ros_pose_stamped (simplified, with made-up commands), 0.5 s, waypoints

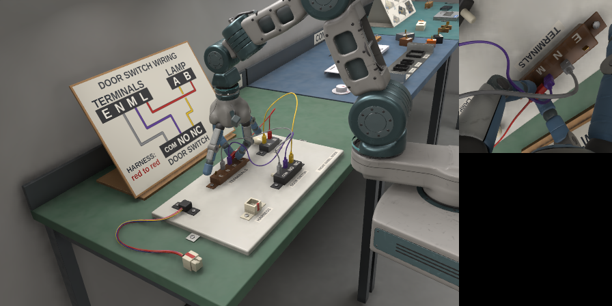R 562 158 55, 0 -4 -100, 99 16 -1, 5, tips 0 -12 157, 115 0 145, 0 12 157, -115 0 145. Base. Camera -187 862 601, 65 -60 -47, -70 -71 -8
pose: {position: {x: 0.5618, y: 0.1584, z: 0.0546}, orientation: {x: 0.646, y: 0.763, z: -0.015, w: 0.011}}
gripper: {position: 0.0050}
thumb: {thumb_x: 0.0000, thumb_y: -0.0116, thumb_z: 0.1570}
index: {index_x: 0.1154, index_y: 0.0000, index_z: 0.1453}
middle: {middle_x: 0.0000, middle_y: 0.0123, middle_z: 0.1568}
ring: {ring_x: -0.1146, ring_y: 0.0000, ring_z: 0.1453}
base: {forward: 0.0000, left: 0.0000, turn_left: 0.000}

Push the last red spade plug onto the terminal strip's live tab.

pose: {position: {x: 0.5661, y: 0.1343, z: 0.0626}, orientation: {x: 0.644, y: 0.760, z: -0.057, w: 0.063}}
gripper: {position: 0.0000}
thumb: {thumb_x: 0.0000, thumb_y: -0.0093, thumb_z: 0.1561}
index: {index_x: 0.1123, index_y: 0.0000, index_z: 0.1471}
middle: {middle_x: 0.0000, middle_y: 0.0094, middle_z: 0.1555}
ring: {ring_x: -0.1125, ring_y: 0.0000, ring_z: 0.1474}
